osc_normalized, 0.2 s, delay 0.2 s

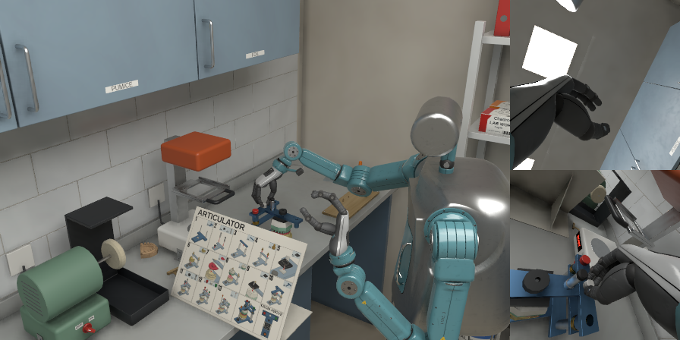R 613 -323 1066, 4 2 -100, 88 48 4, 8, tips 15 36 123, 24 59 125, 7 58 124. L 384 216 1344, 85 -7 52, 53 9 -84, 36, tips 15 -21 124, 24 -72 126, 6 -72 125. Base. Camera 270 1334 1896, 21 -90 -38, -98 -22 -2

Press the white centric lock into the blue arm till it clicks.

[-0.002, 0.000, -0.010, 0.000, 0.000, 0.000, 1.00, -0.007, -0.053, 0.034, 0.006, 0.025, 0.012, 0.000, 0.026, 0.013, 0.000, 0.000, 0.000, 0.000, 0.000, 0.000, 0.25, 0.000, 0.000, 0.000, 0.000, 0.000, 0.000, 0.000, 0.000, 0.000, 0.000, 0.000, 0.000]
